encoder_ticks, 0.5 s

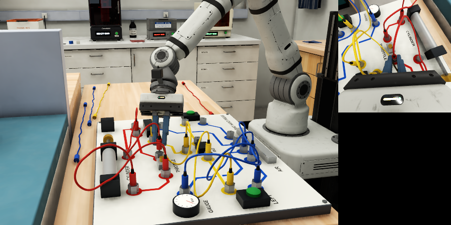R joints -18 25 107 58 39 -100, 577 292 70, 18 61 -77, 96 -27 1, 12. Torso joints 393. Base. Camera 701 1074 402, -18 -93 -31, -98 19 0
1843,2331,3267,2705,2488,907,12,393,0,0,2048

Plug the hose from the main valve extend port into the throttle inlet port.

1842,2357,3272,2731,2471,873,0,393,0,0,2048
